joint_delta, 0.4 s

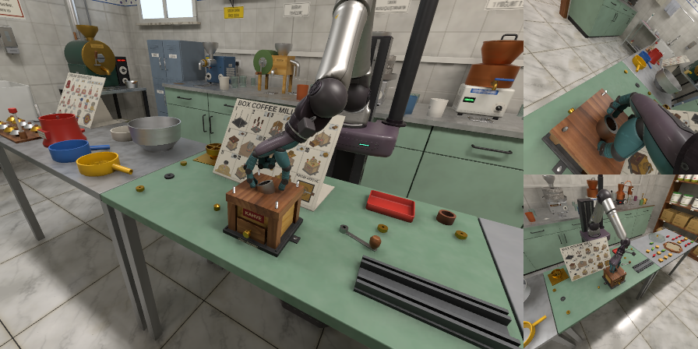R joints 1 35 7 98 -53 52 116, 562 -67 138, 1 2 -100, 26 -97 -2, 55, tips 15 12 124, 24 82 125, 7 82 125, -10 41 65, -22 39 59. Torso joints 667. Base. Camera 1019 174 419, -78 -44 -45, -51 86 4

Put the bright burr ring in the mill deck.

R614488553434696544377502t500499500i500501500m500501500r500499501l501500500
